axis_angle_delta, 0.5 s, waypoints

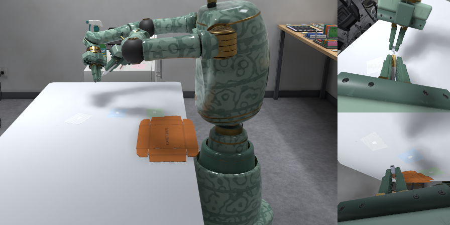R 606 -112 900, -17 67 -72, -65 -62 -43, 10. L 544 -85 955, 68 -24 -69, -66 -62 -44, 12. Base. Camera 307 1592 1405, -2 -93 -37, -100 2 0

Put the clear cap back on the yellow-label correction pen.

right position: 0.1 -0.1 -0.1; rotation: -0.92 0.09 -0.38 0.1; gripper: 0.0
left position: 0.2 -0.1 -0.2; rotation: -0.58 0.47 -0.67 0.1; gripper: 0.0
base: 0.0 0.0 0.0
